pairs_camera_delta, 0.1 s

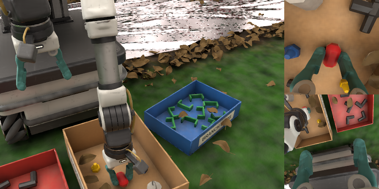R -192 -33 555, 0 81 58, -89 26 -36, 72. L -53 214 737, 4 86 51, -91 25 -34, 22. Camera 627, 0 -81 -58

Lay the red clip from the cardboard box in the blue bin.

R: position x=+0 y=+0 z=+0 rotation rx=-0.1 ry=+0.0 rz=+0.0 | L: position x=+0 y=-4 z=-3 grip=-22
